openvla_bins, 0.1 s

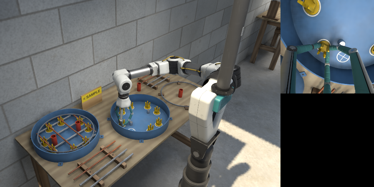R -101 183 1565, -4 82 57, 75 40 -53, 17, tips 0 -27 200, 7 5 200, -8 4 200. Base. Camera 1073, 4 -82 -57

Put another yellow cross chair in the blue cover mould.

128 128 128 128 128 128 4 128 119 129 132 133 129 124 133 129 128 128 128
